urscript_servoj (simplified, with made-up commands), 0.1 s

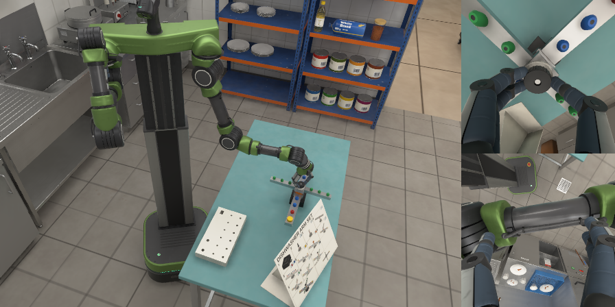R joints -4 81 129 -3 111 2, 253 -200 1658, 0 0 -100, 100 0 0, 126, tips 0 -75 146, 12 74 147, -12 74 147. L joints 61 13 81 -26 -65 -136, 297 698 994, -1 -1 -100, -17 98 -1, 31, tips 0 25 145, 12 -23 146, -12 -23 146. Torso joints 844. Base. Camera 1565 55 2451, -72 14 -68, 16 99 3
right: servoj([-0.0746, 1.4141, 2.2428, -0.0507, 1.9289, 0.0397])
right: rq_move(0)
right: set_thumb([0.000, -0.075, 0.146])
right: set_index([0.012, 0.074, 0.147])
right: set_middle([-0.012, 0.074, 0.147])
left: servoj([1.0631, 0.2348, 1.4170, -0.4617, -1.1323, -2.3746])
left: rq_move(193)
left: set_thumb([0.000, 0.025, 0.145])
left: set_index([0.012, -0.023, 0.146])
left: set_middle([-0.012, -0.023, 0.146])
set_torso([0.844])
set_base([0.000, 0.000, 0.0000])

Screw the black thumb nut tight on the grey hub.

right: servoj([-0.0732, 1.4132, 2.2425, -0.0502, 1.9301, 0.0385])
left: servoj([1.0832, 0.2093, 1.4507, -0.3629, -1.0540, -2.5575])
left: rq_move(189)
left: set_thumb([0.000, 0.027, 0.145])
left: set_index([0.012, -0.024, 0.146])
left: set_middle([-0.012, -0.024, 0.146])
set_base([0.000, 0.000, -0.0003])
